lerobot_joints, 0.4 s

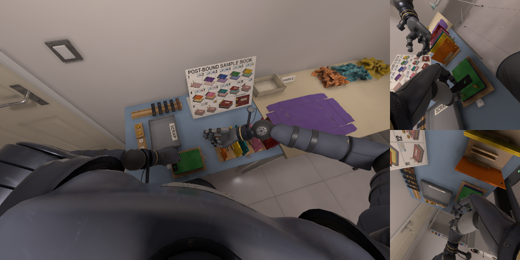R joints 62 46 -101 113 104 -26 124, 367 22 212, -13 99 1, -1 1 -100, 16, tips 15 31 124, 23 62 125, 6 62 125, -10 40 66, -21 39 59. L joints -6 65 -58 139 4 -42 15, 235 150 110, 15 7 -99, -46 89 -1, 10, tips 15 -29 124, 15 -64 126, 7 -44 67, -10 -41 60, -21 -40 54. Torso joints 844. Base. Head 13 63. Camera 111 14 736, 44 11 -89, 23 -97 0
{"right_j1.pos": 62.4, "right_j2.pos": 45.8, "right_j3.pos": -101.2, "right_j4.pos": 112.8, "right_j5.pos": 104.0, "right_j6.pos": -26.2, "right_j7.pos": 123.8, "right_grip.pos": 17, "right_thumb_x.pos": 14.7, "right_thumb_y.pos": 31.2, "right_thumb_z.pos": 124.4, "right_index_x.pos": 23.5, "right_index_y.pos": 62.4, "right_index_z.pos": 125.2, "right_middle_x.pos": 6.5, "right_middle_y.pos": 62.4, "right_middle_z.pos": 125.4, "right_ring_x.pos": -9.7, "right_ring_y.pos": 40.2, "right_ring_z.pos": 65.9, "right_little_x.pos": -21.2, "right_little_y.pos": 39.2, "right_little_z.pos": 59.4, "left_j1.pos": -6.4, "left_j2.pos": 64.8, "left_j3.pos": -57.8, "left_j4.pos": 139.1, "left_j5.pos": 4.4, "left_j6.pos": -42.0, "left_j7.pos": 14.8, "left_grip.pos": 10, "left_thumb_x.pos": 14.9, "left_thumb_y.pos": -29.3, "left_thumb_z.pos": 124.4, "left_index_x.pos": 15.0, "left_index_y.pos": -64.3, "left_index_z.pos": 125.6, "left_middle_x.pos": 6.8, "left_middle_y.pos": -43.8, "left_middle_z.pos": 66.9, "left_ring_x.pos": -10.0, "left_ring_y.pos": -41.0, "left_ring_z.pos": 59.6, "left_little_x.pos": -21.5, "left_little_y.pos": -40.1, "left_little_z.pos": 54.0, "t1.pos": 844.5, "forward.pos": 0.0, "left.pos": 0.0, "turn_left.pos": 0.0, "pan.pos": 13.4, "tilt.pos": 63.0}

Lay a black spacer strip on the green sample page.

{"right_j1.pos": 80.8, "right_j2.pos": 38.5, "right_j3.pos": -105.7, "right_j4.pos": 110.3, "right_j5.pos": 96.1, "right_j6.pos": -49.8, "right_j7.pos": 139.1, "right_grip.pos": 18, "right_thumb_x.pos": 14.7, "right_thumb_y.pos": 31.3, "right_thumb_z.pos": 124.7, "right_index_x.pos": 23.0, "right_index_y.pos": 61.9, "right_index_z.pos": 124.9, "right_middle_x.pos": 6.5, "right_middle_y.pos": 62.3, "right_middle_z.pos": 125.3, "right_ring_x.pos": -9.7, "right_ring_y.pos": 40.1, "right_ring_z.pos": 65.1, "right_little_x.pos": -21.0, "right_little_y.pos": 39.2, "right_little_z.pos": 59.5, "left_j1.pos": -6.4, "left_j2.pos": 64.8, "left_j3.pos": -57.8, "left_j4.pos": 139.1, "left_j5.pos": 4.4, "left_j6.pos": -42.0, "left_j7.pos": 14.8, "left_grip.pos": 0, "left_thumb_x.pos": 15.8, "left_thumb_y.pos": -34.8, "left_thumb_z.pos": 122.8, "left_index_x.pos": 15.9, "left_index_y.pos": -59.2, "left_index_z.pos": 123.9, "left_middle_x.pos": 6.7, "left_middle_y.pos": -43.7, "left_middle_z.pos": 67.1, "left_ring_x.pos": -10.2, "left_ring_y.pos": -40.9, "left_ring_z.pos": 60.3, "left_little_x.pos": -21.1, "left_little_y.pos": -39.8, "left_little_z.pos": 54.2, "t1.pos": 844.5, "forward.pos": 0.1, "left.pos": 0.0, "turn_left.pos": 0.0, "pan.pos": 13.4, "tilt.pos": 63.0}
